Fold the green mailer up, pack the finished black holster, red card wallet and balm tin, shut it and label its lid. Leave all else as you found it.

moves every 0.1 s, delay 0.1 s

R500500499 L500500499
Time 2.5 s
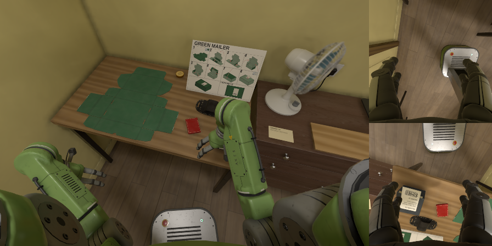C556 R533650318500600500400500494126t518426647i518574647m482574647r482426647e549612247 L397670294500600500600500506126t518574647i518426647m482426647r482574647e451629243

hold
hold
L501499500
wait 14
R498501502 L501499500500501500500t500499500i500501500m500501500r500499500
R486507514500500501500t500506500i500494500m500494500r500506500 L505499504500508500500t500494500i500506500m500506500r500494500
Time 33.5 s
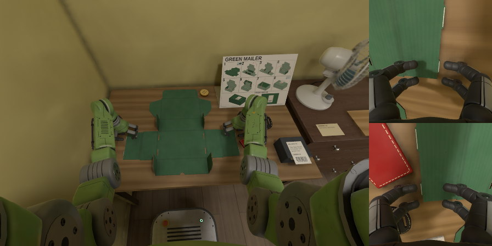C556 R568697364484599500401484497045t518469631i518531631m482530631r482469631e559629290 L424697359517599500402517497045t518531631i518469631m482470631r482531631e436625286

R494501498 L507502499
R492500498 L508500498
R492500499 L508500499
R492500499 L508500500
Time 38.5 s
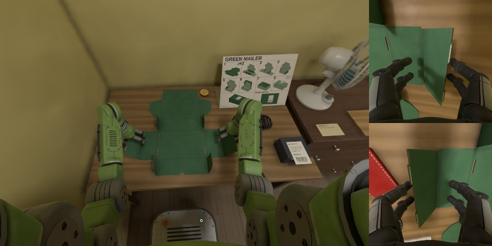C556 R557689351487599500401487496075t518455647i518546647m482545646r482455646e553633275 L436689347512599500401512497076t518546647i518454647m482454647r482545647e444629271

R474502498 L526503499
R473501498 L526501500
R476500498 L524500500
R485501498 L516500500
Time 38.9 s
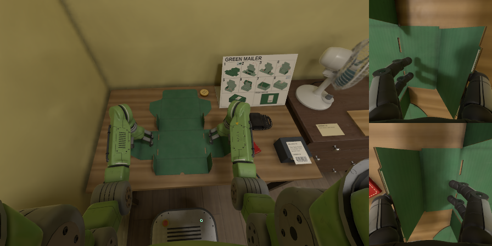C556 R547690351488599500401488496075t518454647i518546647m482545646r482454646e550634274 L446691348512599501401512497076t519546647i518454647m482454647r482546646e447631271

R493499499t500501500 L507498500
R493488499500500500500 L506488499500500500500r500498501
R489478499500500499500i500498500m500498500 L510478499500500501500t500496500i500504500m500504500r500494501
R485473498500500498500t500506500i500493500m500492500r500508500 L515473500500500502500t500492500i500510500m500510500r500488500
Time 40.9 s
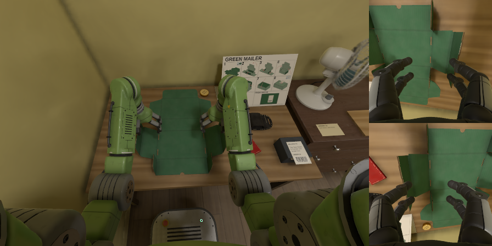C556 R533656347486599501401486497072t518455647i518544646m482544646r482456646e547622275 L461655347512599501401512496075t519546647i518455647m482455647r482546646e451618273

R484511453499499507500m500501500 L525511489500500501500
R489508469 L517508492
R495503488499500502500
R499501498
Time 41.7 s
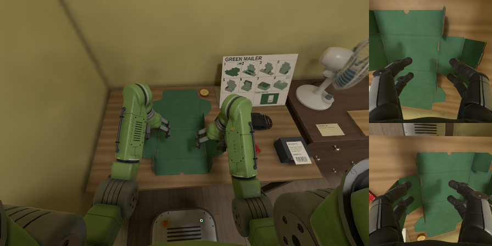C556 R527659330477597499403477497074t518455647i518545647m482545647r482454646e548627259 L469659344511599500401511496075t519546647i518455647m482455647r482545646e454621270

hold
hold
L499500499
hold
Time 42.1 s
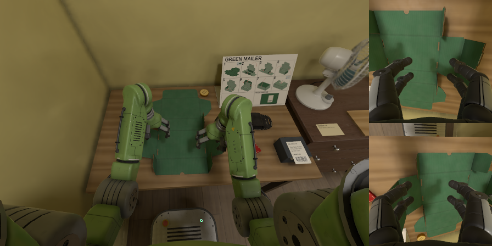C556 R527659331477597499403477497074t518455647i518545647m482545647r482454646e548627260 L469659344511599501401511496075t519546647i518455647m482455647r482545646e453621271

hold
R496508479500500501500t500505494i500495494m500494494r500506495e502503478 L507509498500500501500t500494495i500505494m500505494r500494494
R492517460500500502500t500509489i500489486m500489487r500512487e504507457 L514519496500501502500t500490490i500511487m500511487r500489487e502506500
R490521451500500503500t500512485i500488485m500488485r500513485 L517523495500501502500t500488486i500512485m500513485r500487485
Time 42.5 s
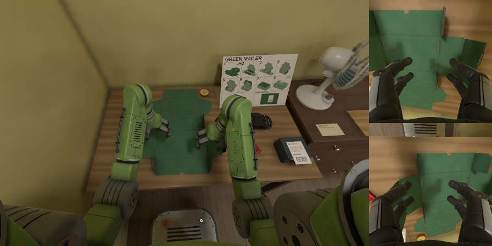C556 R527660327477597499403477497071t518456646i518544646m482544646r482456646e548627256 L470660343510599500401510496072t519545646i518456646m482456646r482544645e454622270

R490520452500500504500t500511493i500497501m500498501r500503501 L517523496500500502500t500489492i500504499m500504499r500496499
R492521456t500508499i500490501m500490500r500510500 L519525499500500502500t500492498i500510500m500510500r500490500
R493520464500500502500t500496503i500497496m500497496r500502496 L520527504500500502500t500503502i500503496m500502496r500498496
R495520473499500502500t500496499i500500494m500499494r500500494 L523530510500500503500t500504499i500501494m500501494r500499494
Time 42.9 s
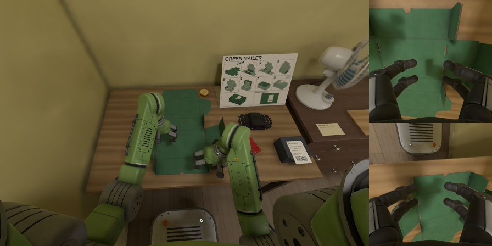C556 R522669308473596500404473497047t518470634i518533639m482534638r482467639e551631236 L477670343507600500400507497047t519530635i518467637m482467638r482533637e456626270

R497520481t500499495i500503495m500503495r500497495 L526533515501500504500t500501495i500497495m500497495r500502495
R499520489t500504497i500499499m500498499r500502499 L525534516501500503500t500495494i500503497m500503497r500497497
R500520494t500510497i500486496m500486496r500514496 L521533514501500503500t500498498i500500499m500500499r500500499
R500522497t500501499i500500499m500500499r500500499 L513531509t500499499r500501500
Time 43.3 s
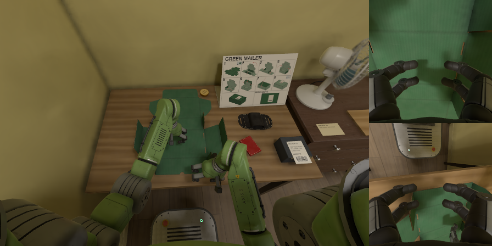C556 R521677299471596499404471497046t518469632i518531632m482531632r482469632e553632226 L488685348501600499400501497045t519531631i518470631m482470631r482530630e461628276

R500523499 L506529504
R500519501 L501525500
R499514503 L500520499
R499510505i500501500 L499517499
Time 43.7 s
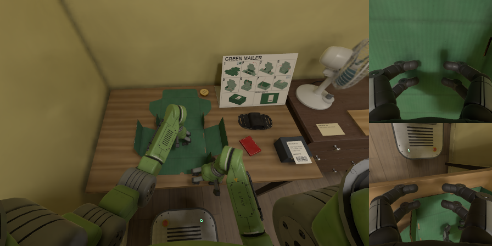C556 R521687299471596499404471497043t518470631i518529631m482529630r482471630e553634225 L491697351500600499400500497044t519530630i518470630m482470630r482530630e464630279

R499505507 L499516498
R500498513 L498516498t500500502r500500502
R500492519499500500500 L498516498i500498503m500498503
R499486520497500500500 Lr500500503
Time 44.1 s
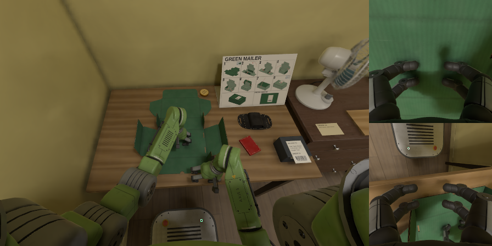C556 R521689304471596499404471497045t518470631i518530631m482530630r482470631e553635230 L492699353500600502400500497044t519531629i518471628m482471629r482531629e464630282

R499483518497500500500 Lt500500503i500497504
R499482520497500500500 Lm500497503
R499483522497499500500 Lt500500504m500497504r500500504
R499485524497499500500 Lt500500504i500496505m500496504
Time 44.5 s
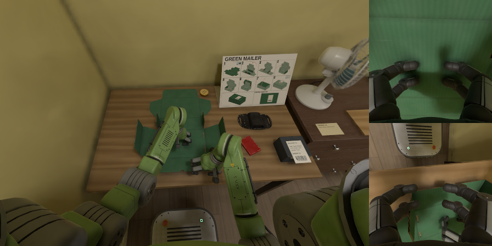C556 R521682310471596496404471499045t518470631i518530631m482530630r482469631e551636239 L492699353500600502400500497044t519531629i518471629m482471629r482531629e464630282

R499487525497499500500 Lr500500504
R499490526496499499500
R499493527496499499500 Li500495504
R499495528497499500500 Li500495504m500495503
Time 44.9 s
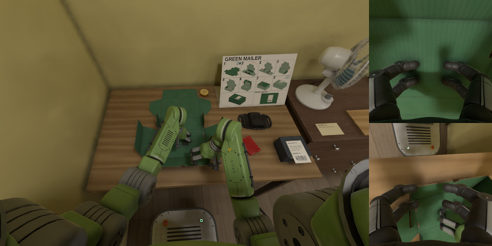C556 R520676319471595491404471500045t518470631i518530631m482530630r482470630e549635251 L492699353500600502400500497043t519530630i518471630m482471630r482530630e464630282

R499498528497499500500 Lr500501503
R500501528497500500500
R500504528496500500500 Lt499501503i500494504
R499507527496499500500r500499501 Lm500494503
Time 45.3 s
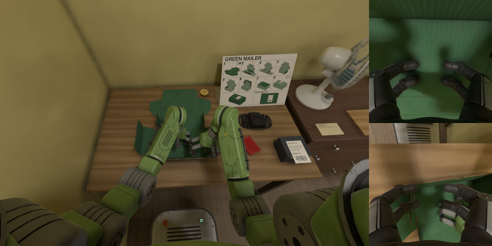C556 R520675329472595487404472501045t518470631i518530631m482530630r482470630e547633264 L492699353500600501400500497043t519530630i518471630m482471630r482530630e464630282

R499509525497499501500 Lr500502503
R500507516r500499502 Li500493505
R501502505r500498502 Lt500502504
R501491487503500500500 Lr500502504
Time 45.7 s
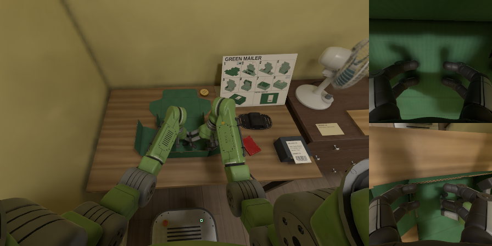C556 R520677337472594483404471502045t518470631i518530631m482530630r482471630e546631273 L492699353500600501400500497043t518530630i518470630m482470630r482530630e464630281

R502481476507500500500 Lm500493503
R505478487510500500500r500498501e503497470 Li500492505r500503504
R506482509511499499500r500499500
R503490532509499498500r500500499 Lt500503503
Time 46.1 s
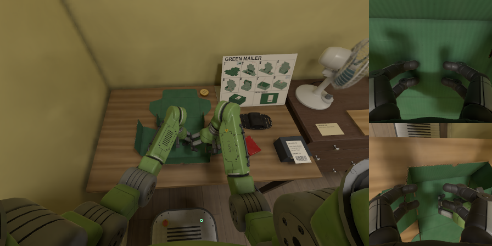C556 R521670332472596493404472499045t518470631i518530631m482530630r482469632e547632264 L492699353500600501400500497043t518529631i518470630m482470631r482530631e464630282

R500498547506500497500r500501499
R498502554504500497500
R498503555503500497500 Lt501503503i500491505r500504503
R498502555503501498500 Lt501504503
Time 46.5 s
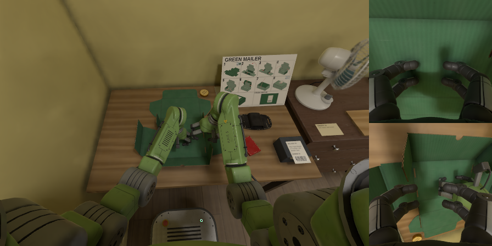C556 R522668348476597502403476496045t518470631i518530631m482530630r482469631e546631274 L492699353500600501400500497043t518530631i518471630m482469631r482530631e464630281

R498502555504501497500
R498503555504501497500 Li500491505m500494503
R498503555504500497500
R497506554504500497500 Lt500503503i500490505
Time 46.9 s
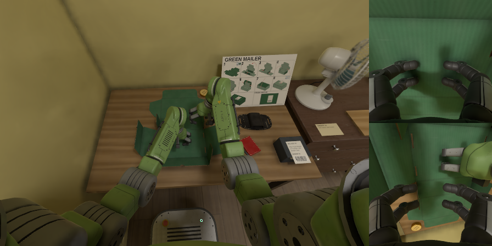C556 R521669371480598506402480495045t518470631i518530631m482530630r482469631e543625293 L492699353500600501400500497044t519530631i518470630m482469631r482531631e464630281

R495510552505501497500
R493516550506501498500
R492522547506501498500 Lt499504503
R493531536505500498500
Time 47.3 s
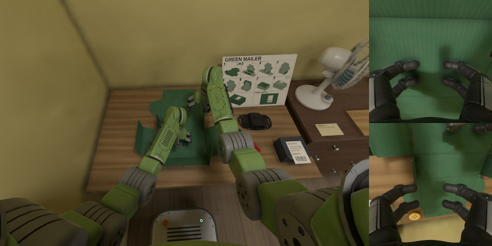C556 R519673392484598512401484495045t518470631i518530631m482530630r482469631e540616310 L492699353500600501400500497044t519530631i518470630m482469631r482531631e464630281

R495538524504500499500 Li500489505
R497537509
R499529500 Lm500495503r500504503
R501519495
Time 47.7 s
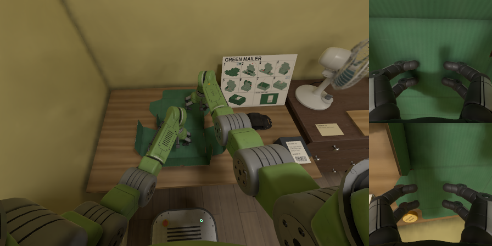C556 R517686403485598516401486494045t518470631i518530631m482530630r482469631e538608319 L492699353500600501400500497044t518531631i518470630m482469631r482531631e464630281

R501509494
R501501490 Li500488505
R501495485499500501500 Lt500503503
R501489485498500503500
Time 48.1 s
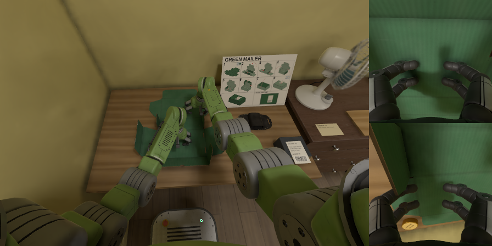C556 R517690400485597517401486494045t518470631i518530631m482530630r482469631e538613315 L492699353501600501400501497044t518531631i518470630m482469631r482531630e464630281

R501487485497500504500
R500488483496500504500
R500488482495500504500
R501489481496500505500 Lt500503503
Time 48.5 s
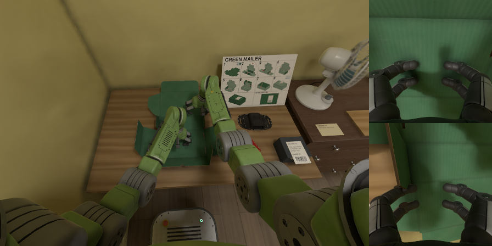C556 R517683394481597515402482493045t518470631i518530631m482530630r482469631e540618309 L492699353501600501400501497045t518531631i518470630m482469631r482531630e464630281

R501491480496501505500
R501492479497501505500 Lm500497503
R501494478498500504500 Li500493505m500497502
R501496477499500504500
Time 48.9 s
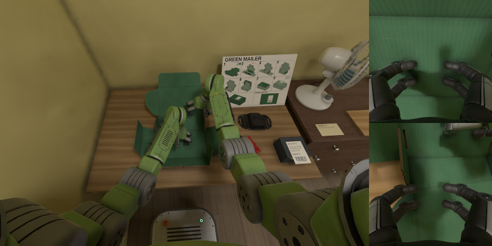C556 R518678386475596511403475493044t518470630i518530631m482530630r482469631e542622303 L492699353501600501400501497050t518531631i518465631m482468631r482531630e464630281

R500497479 Lt501502503i500495505
R500500486499501502500 Li500496505m500498502
Lt500502502i500499503m500499501r500501502
Rt500499501 Lt500498500i500507500m500504499r500495499
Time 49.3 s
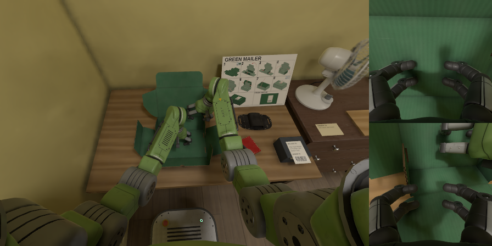C556 R518675379471595512404472493044t518470630i518530631m482530630r482469631e544626296 L492699353501600501400501497050t519531631i518465631m482468631r482531631e464630281

R499504500 Lt500495499i500511498m500508498r500491498
R499504498500500501500t501498501 Lt500494499i500513497m500510497r500489497
R500505489502500501500 Lt500494500i500510499r500493499
R501505479504501501500 Lt500497502i500503501m500502501r500499501
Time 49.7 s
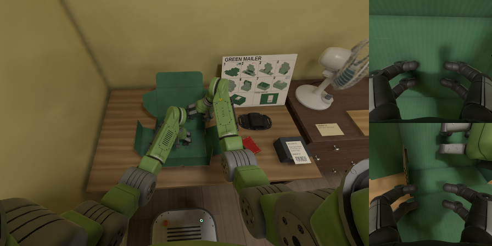C556 R518675378471595512404472493044t518470630i518530631m482530630r482469631e544626295 L492700353500600501400500497041t519529628i518473628m482474628r482525628e464630281

R501507473504501501500t500498501 Lt500499502i500498502m500498502r500503502
R501508473504500501500t500498501 Lt500501503i500497503m500496503r500504503
R501510476505500501500 Li500496503r500505503
R500512479505500501500t500498501 L498512494m500495503r500505503
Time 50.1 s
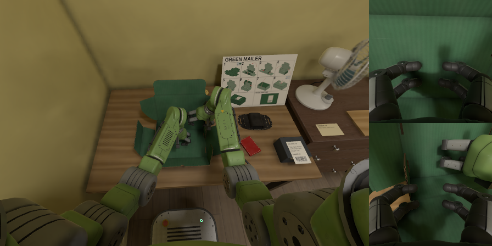C556 R518676369471594518404472491045t519470630i518530631m482530630r482469631e545632283 L492700353500600501400500497035t519528627i518476627m482477627r482523627e464630281

R499514485503500501500 L498505493t500502503i500495503m500494503r500506503
R500514492502500501500 L497493492
R500513495501501501500t500498502 L496474491499500500500
Rt500496504 L495453493t500501501i500498501m500498501r500502501
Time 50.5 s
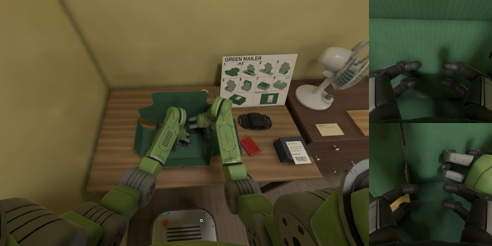C556 R518678363471593524404473489043t519471628i518530631m482530630r482469631e546636273 L491699351500600500400500497040t519529629i518473629m482473629r482527629e464630279

L494446491t500501501i500497501m500498501r500502501
R499512496t500495505 L492448489499500499500i500498501
Rt500495505 L487451486500500495500
L481457480500500493500m500497500r500501500
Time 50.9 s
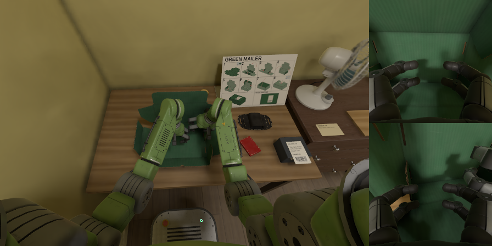C556 R518678363472593525404474489042t518471628i518530630m482530630r482469631e546636273 L489679347501600500400501498044t519530631i518470630m482472631r482530631e462628275

Rt500494505 L476466471499500491500
Rt500494505 L474474466499500489500m500499500
Rt500494506 L478487460499500488500
L485499455499500489500
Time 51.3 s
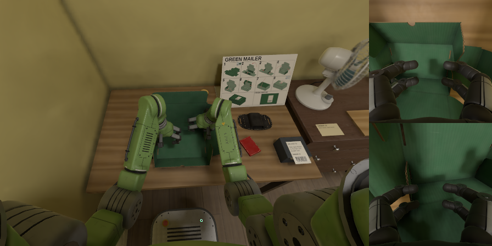C556 R518678363472593525404474489043t518471629i518530631m482530630r482469631e546636273 L480664336514599501401514498045t519530631i518470631m482469631r482530631e455626264

L491512452499500490500
L494520455499500491500
L497524468
L500524484499500498500
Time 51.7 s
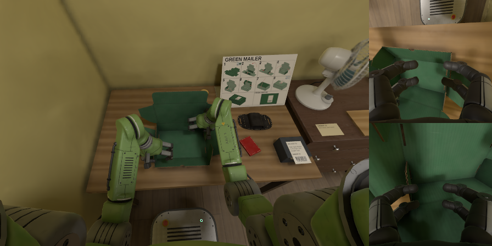C556 R518678363473593525404474489044t518470631i518530631m482530630r482469631e546636274 L475668317529596501404529498045t519530631i518470631m482469631r482531631e450631244

Rt501494504 L501519495
L500513502
L500509511
Rt500494503 L500506518
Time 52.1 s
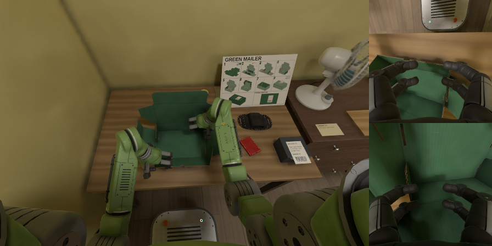C556 R518678363473593525404475489044t518470631i518530631m482530630r482469631e546636273 L475676313531595501405531497045t519530631i518470631m482469631r482531631e450633238

L499501521
Rt500494503 L499498522
L499498523
L499498523r500503502
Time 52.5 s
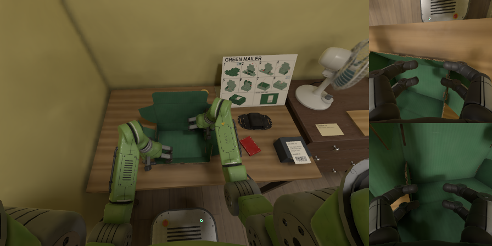C556 R518678363473593525404474489044t518470630i518530631m482530630r482469631e546636274 L475676321531595501405531497045t519530631i518470631m482469631r482529629e450634246

L499498524
Rt501494504 L500498524
L500499523r500502501
L500501523
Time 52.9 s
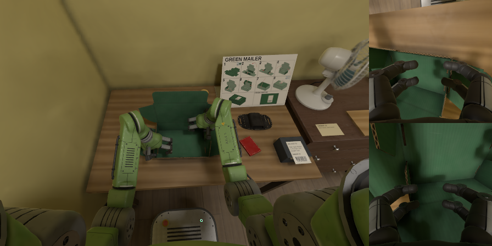C556 R518678363473593525404475489044t518470630i518530631m482530630r482469631e546636273 L474675331531595500405531497045t519530631i518470631m482469631r482530631e451633256

L500503523r500502501
Rt500495504 L500504522
L499505521
L499507520r500499499
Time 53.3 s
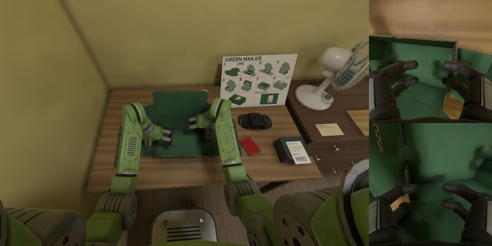C556 R518678363473593525404475489044t519470630i518530631m482530630r482469631e546636273 L474676340530595500405530497044t519530630i518470631m482469631r482532631e451632265

L500509518
L500509516t500501500
Rt500495503 L499511513
L500513509t499503501
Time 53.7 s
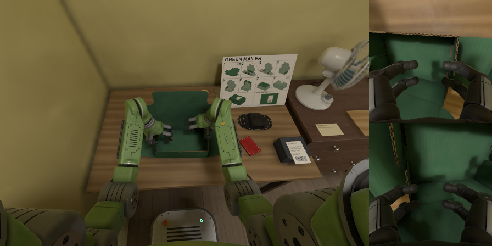C556 R518678363473593525404475489044t518470630i518530631m482530630r482469631e546636273 L474678348530595500405530497043t519529630i518470631m482469631r482531631e452631273

L500512504
Lt499504503
Rt501495504
Lt500504504
